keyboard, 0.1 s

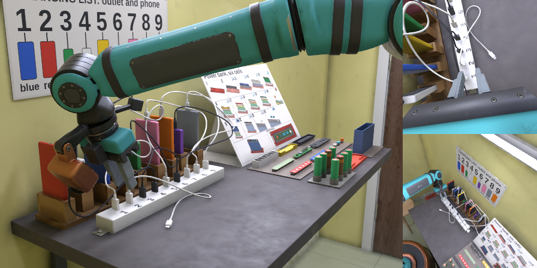R -156 291 814, 23 92 32, 82 0 -58, 26. Base. Camera 384, 0 23 97, 100 1 0

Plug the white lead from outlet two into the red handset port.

> d8 r2 s1 k5 q1 j3
